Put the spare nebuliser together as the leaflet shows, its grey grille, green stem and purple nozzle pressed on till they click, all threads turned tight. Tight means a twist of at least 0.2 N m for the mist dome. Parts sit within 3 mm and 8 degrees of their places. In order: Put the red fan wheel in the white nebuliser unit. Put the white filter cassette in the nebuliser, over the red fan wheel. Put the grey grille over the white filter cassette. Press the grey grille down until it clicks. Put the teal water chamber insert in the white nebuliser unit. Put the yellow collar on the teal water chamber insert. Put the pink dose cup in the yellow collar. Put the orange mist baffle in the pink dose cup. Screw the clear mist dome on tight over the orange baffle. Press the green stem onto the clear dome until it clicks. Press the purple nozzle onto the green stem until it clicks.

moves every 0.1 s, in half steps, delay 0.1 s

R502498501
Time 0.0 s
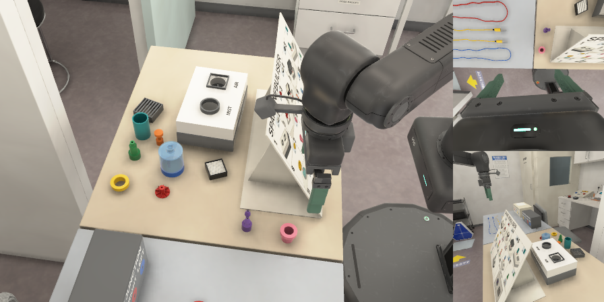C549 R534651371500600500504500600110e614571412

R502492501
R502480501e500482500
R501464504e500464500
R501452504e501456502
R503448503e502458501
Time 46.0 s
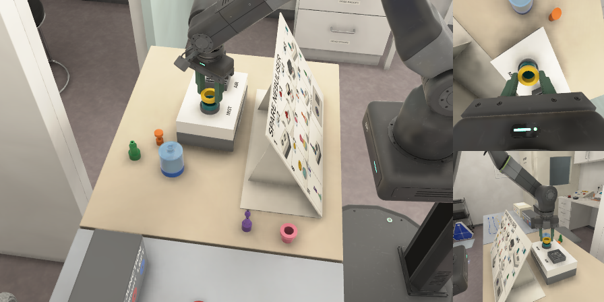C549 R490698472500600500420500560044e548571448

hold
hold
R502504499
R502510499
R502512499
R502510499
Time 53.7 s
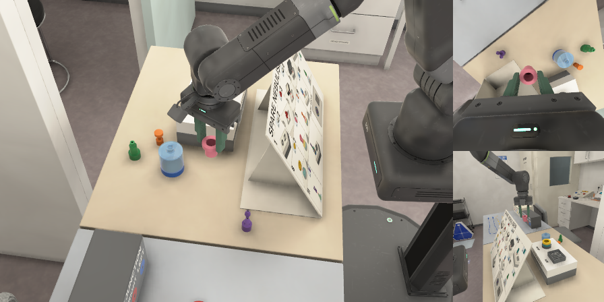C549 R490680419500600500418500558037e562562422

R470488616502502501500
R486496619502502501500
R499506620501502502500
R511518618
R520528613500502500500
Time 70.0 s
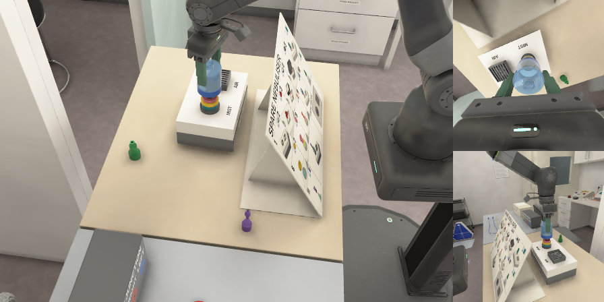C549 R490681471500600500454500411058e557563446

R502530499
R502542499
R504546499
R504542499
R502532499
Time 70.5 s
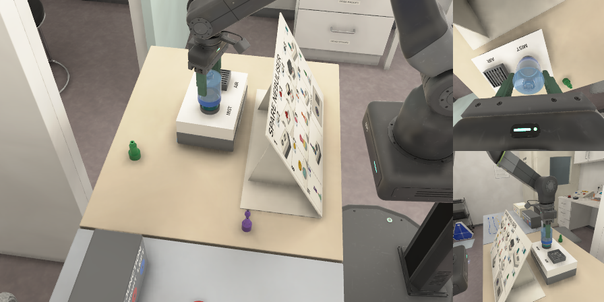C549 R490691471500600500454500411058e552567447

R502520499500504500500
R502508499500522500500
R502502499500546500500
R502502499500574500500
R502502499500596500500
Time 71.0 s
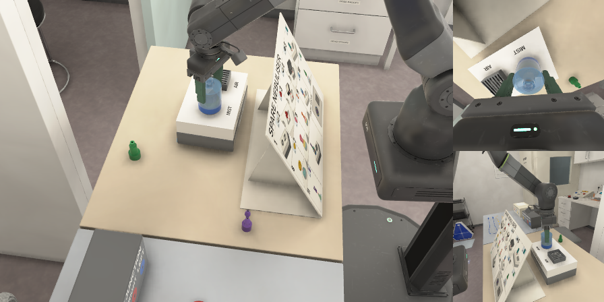C549 R490696471500600500439500420058e549569447

R502502499500604500500
R502502499500606500500
R502502499500608500500
R502502499500608500500
R502502499500606500500
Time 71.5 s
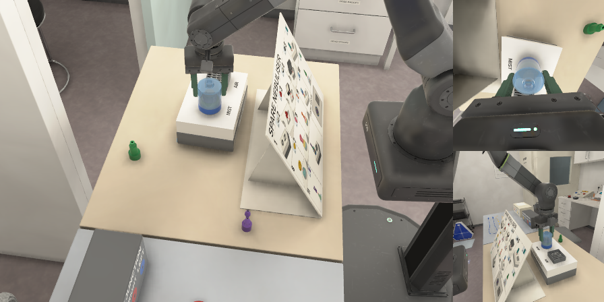C549 R490696471500600500400500505058e549570447

R502502499500606500500
R502502499500608500500
R502502499500608500500
R502502499500606500500
R502502499500606500500
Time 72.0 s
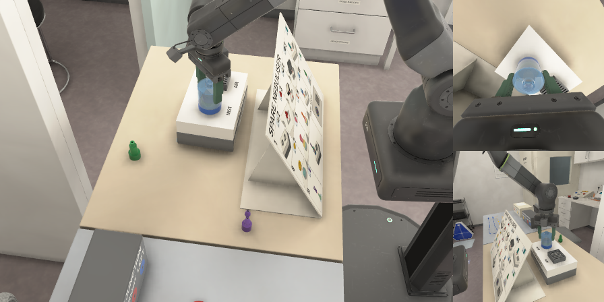C549 R490696471500600500451500587058e549570447

R502502499500608500500
R502502499500608500500
R502502499500606500500
R502502499500606500500
R502502499500606500500
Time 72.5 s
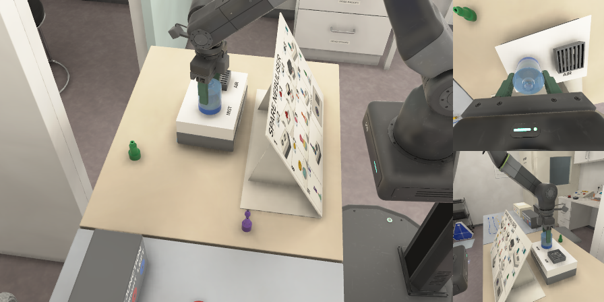C549 R490696471500600500548500588058e549570448

R502502499500608500500
R502502499500608500500
R502502499500606500500
R502502499500606500500
R502502499500608500500
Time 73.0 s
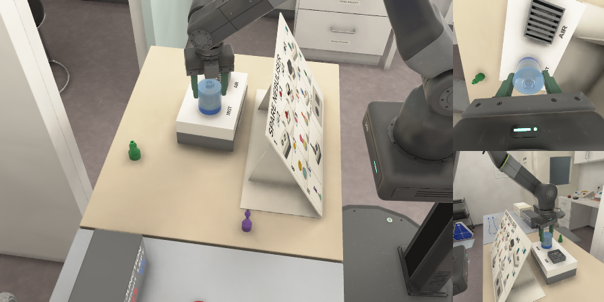C549 R490696471500600500600500506058e549570447

R502502499500608500500
R502502499500606500500
R502502499500606500500
R502502499500604500500
R502502499500584500500
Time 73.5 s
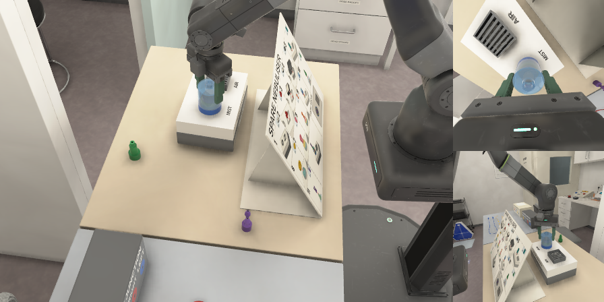C549 R490696471500600500558500418058e549570447

R502502499500560500500
R502502499500534500500
hold
hold
R502502499500500500512
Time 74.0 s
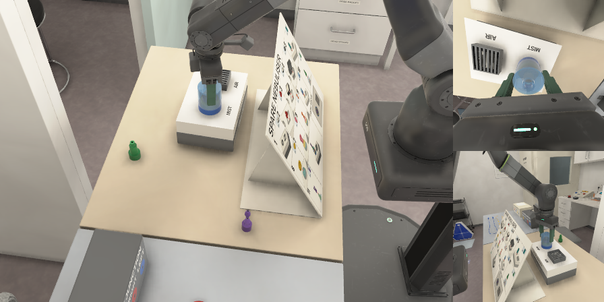C549 R490696471500600500514500401058e549570447

hold
R502500499
hold
R502498499500496500500
R502498499500478500500
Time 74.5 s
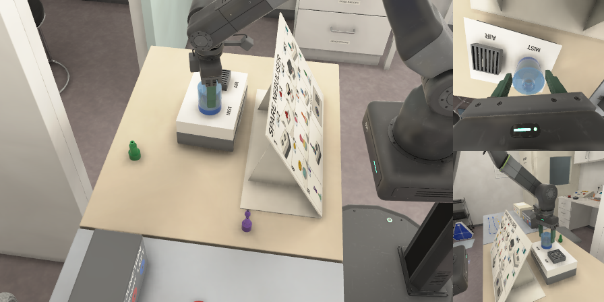C549 R490697471500600500514500401070e548570447

R502498499500454500500
R504498499500428500500
R504498499500408500500
R502498499500398500500
R502500499500396500500
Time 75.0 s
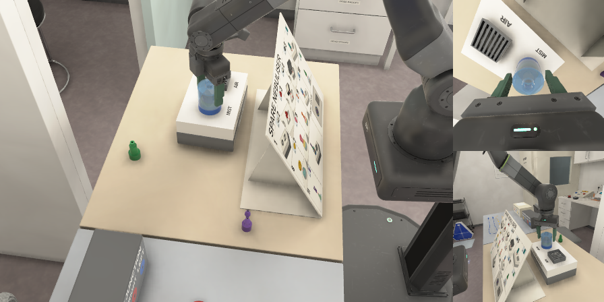C549 R490697471500600500562500421070e549570447

R502500499500396500500
R502498499500396500500
R502498499500396500500
R502498499500396500500
R502500499500396500500
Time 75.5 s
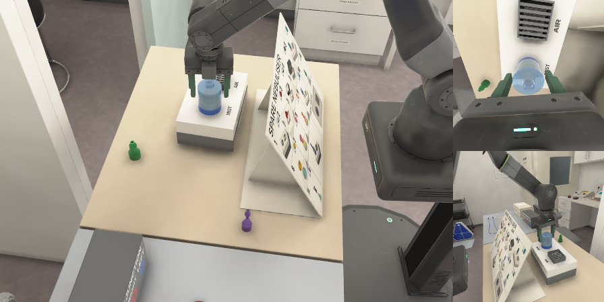C549 R490697471500600500600500510070e549570447

R502500499500396500500
R502498499500396500500
R502498499500396500500
R502498499500396500500
R502500499500396500500
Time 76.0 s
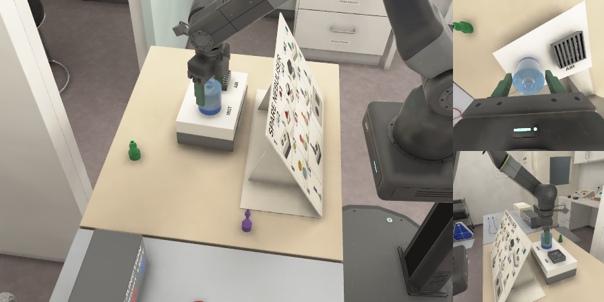C549 R490697471500600500546500589070e549570447

R502498499500396500500
R502498499500396500500
R500498500500396500500
R502500499500400500500
R502500499500418500500
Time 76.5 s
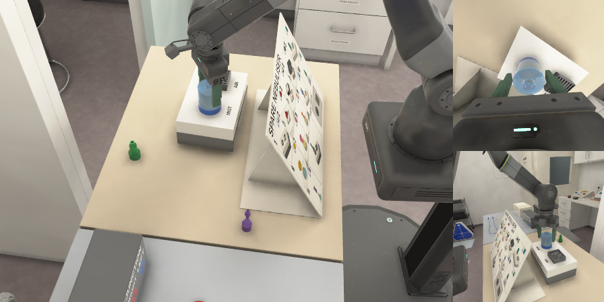C549 R490697471500600500450500587070e549570448

R502498499500440500484
R502498499500468500500
hold
hold
R502498499501504502500
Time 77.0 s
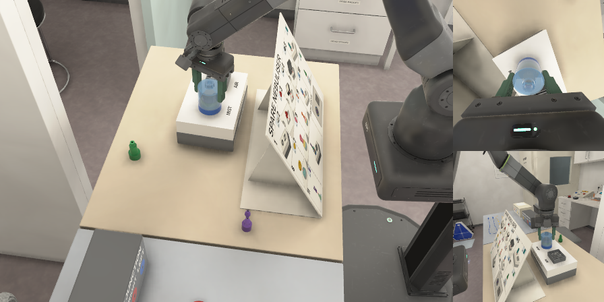C549 R490697471500600500416501554058e548570448

R502498499500522500500
R502498499500546500496
R502500499500574500500
R502500499500594500500
R502500499500602500500
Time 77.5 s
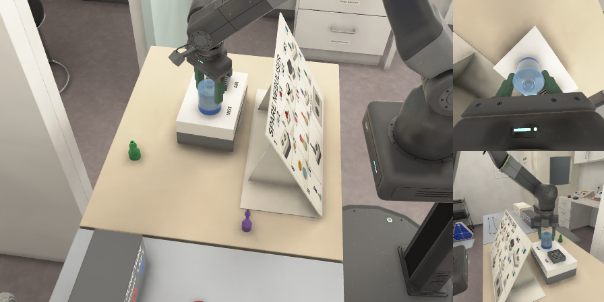C549 R490697471500600500439500580058e548570448

R502500499500604500500
R502498499502604499500
R502498499502604499500
R502498499500604500500
R502498499500604500500
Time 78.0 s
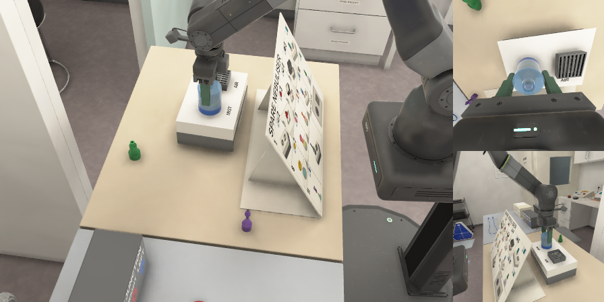C549 R490697471500600500533500594058e548570448

R502498499500604500500
R502498499500604500500
R502498499500604500500
R502498499500606500500
R502498499500606500500
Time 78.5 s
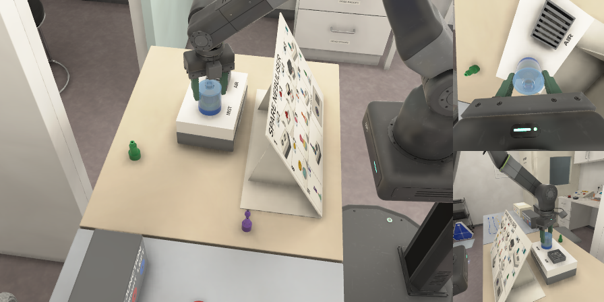C549 R490697471500600500597500524058e548570448

R501498498500604500500
R501498498500604500500
R501498498500604500500
R502498499500604500500
R502498499500600500500
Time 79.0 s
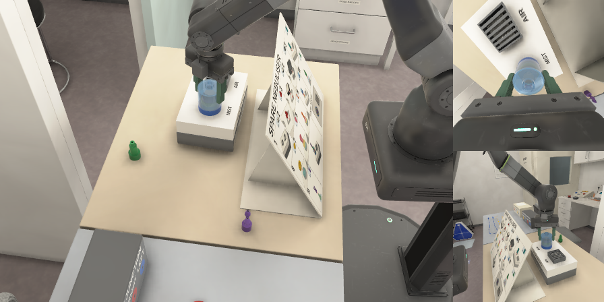C549 R490697471500600500572500431058e548570447

R502498499500582500500
R502498499500562500500
R502498499500536500500
hold
hold
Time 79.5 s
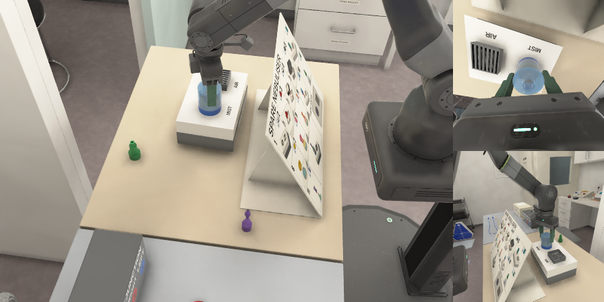C549 R490697471500600500516500401059e548570448

R502498499500504500512
hold
hold
hold
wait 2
R502496499
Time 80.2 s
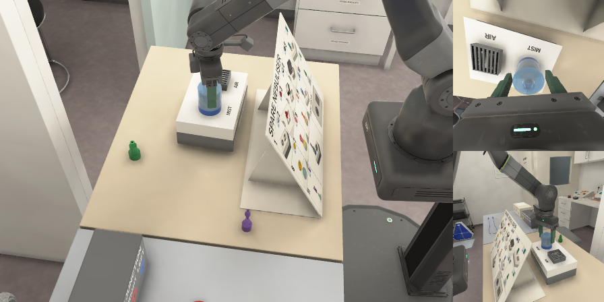C549 R490697471500600500514500401070e548570448

R502484499
R501468498
R494444493500498500500
R478432488500494500500
R439468472500484500500
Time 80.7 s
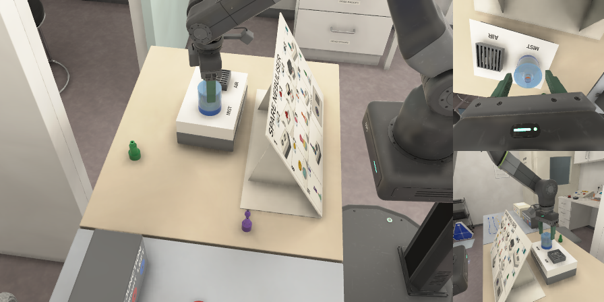C549 R489690471500600500514500401070e552567447

R405518456500476500469
R392550447500472500500
R393558449500472500500
R398562452501474502500
R403564454499474502500
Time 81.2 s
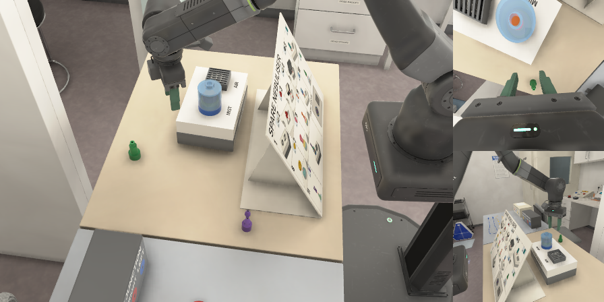C549 R465694460501600500535500406039e537580441

R413564460499476502500
R427560466501482502500
R453548477501488502500
R478532488500492500500
R493514496
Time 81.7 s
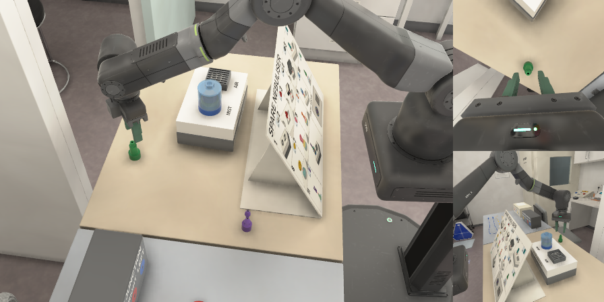C549 R443711449501600500552500415039e521603436

R498504501499500502500
hold
R502498501
hold
R502504499
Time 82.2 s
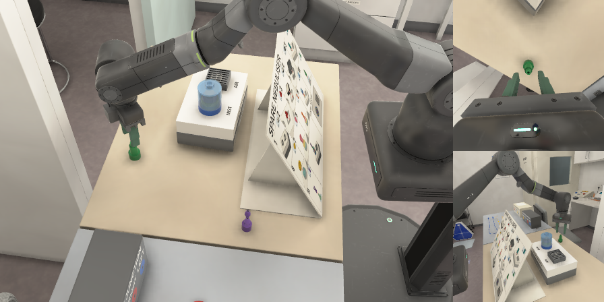C549 R442713449500600500553500415039e520605436

R502512499
R502526501
R501536502
R500540500
R502538499
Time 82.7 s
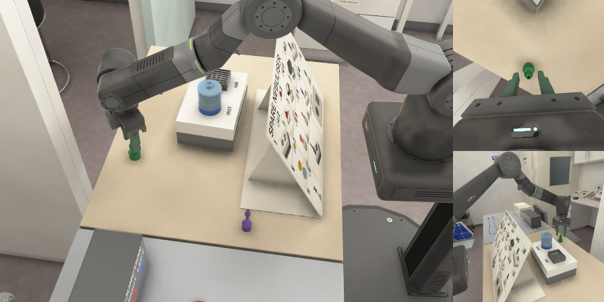C549 R442719449500600500553500415039e518608436

R502528499
R502516501500500500474
R502506499
R502500499
hold
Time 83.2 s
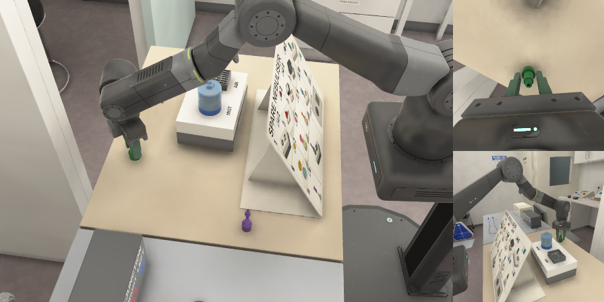C549 R442725449500600500553500415022e516612436

hold
hold
R502498501500500500495
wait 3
R502486499
R504470501
R514448506
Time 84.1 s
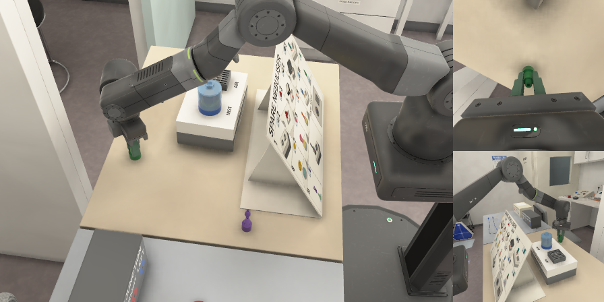C549 R442724449500600500553500415017e517612436

R531430514
R549416523
R563410529
R574410532
R579414535
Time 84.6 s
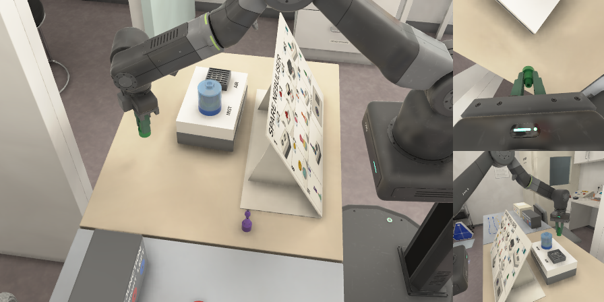C549 R452705454500600500553500415017e527593438

R582418536499498498500
R584424537
R589430540
R592438541502500499500
R585462539
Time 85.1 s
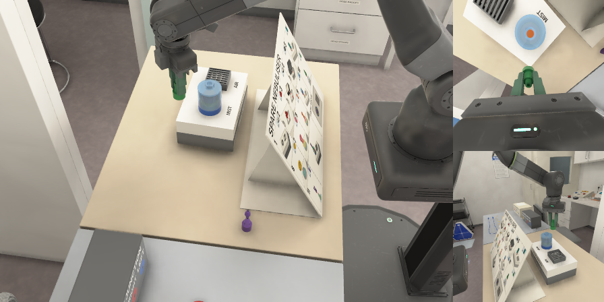C549 R475683464500600499554500416017e547571443

R572486531
R544508520499498498500
R519518509
R507514502
hold
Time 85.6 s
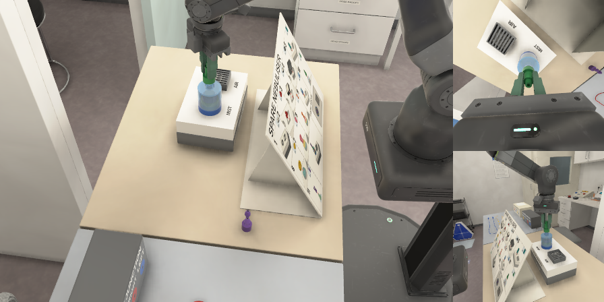C549 R490681471500600500555500416017e557563446

hold
hold
R502500499
R502504499
R502508499
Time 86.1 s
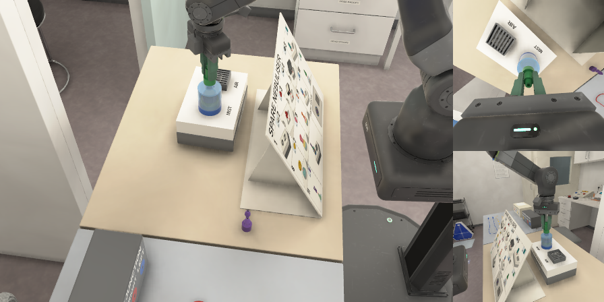C549 R490681471500600500555500416017e557564446

R501508498
R502504499
hold
R502500499
hold
hold
